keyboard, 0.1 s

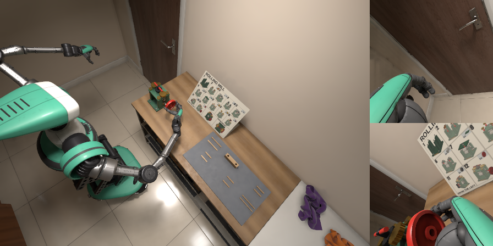R -19 1053 688, -65 11 76, 76 18 62, 88, tips 14 -5 124, 21 99 126, 4 97 126, -13 94 122, -27 95 107. L -577 933 985, 7 98 19, -33 20 -92, 60, tips 15 -9 124, 23 -84 126, 6 -84 125, -10 -40 66, -21 -39 59. Base. Camera 1187, 7 88 46, 100 -7 0

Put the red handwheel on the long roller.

R> a1 f13 w3 x15
